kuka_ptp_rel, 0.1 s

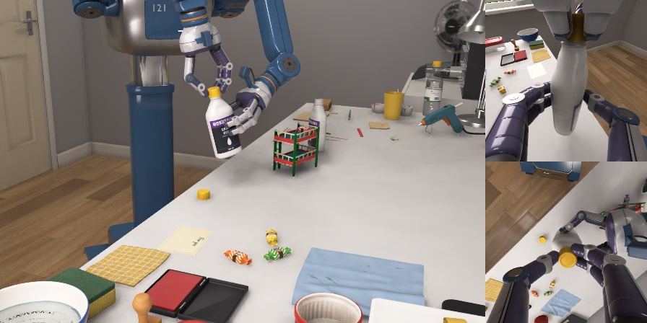R joints 126 -13 62 25 -62 -97, 662 -54 242, 1 25 -97, -12 96 24, 18, tips 0 -18 145, 12 15 145, -12 20 146. L joints 113 -8 80 101 -53 -61, 671 -23 155, 34 -81 -48, -94 -33 -11, 37, tips 0 32 145, 12 -21 146, -12 -22 146. Torso joints 721. Camera 1765 -480 444, -87 40 -30, 41 91 2

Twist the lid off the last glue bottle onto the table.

R: PTP_REL {A1 -0.21, A2 -0.06, A3 -0.50, A4 -0.42, A5 -0.21, A6 -11.16}
R: GRIP(3.8)
L: GRIP(21.5)
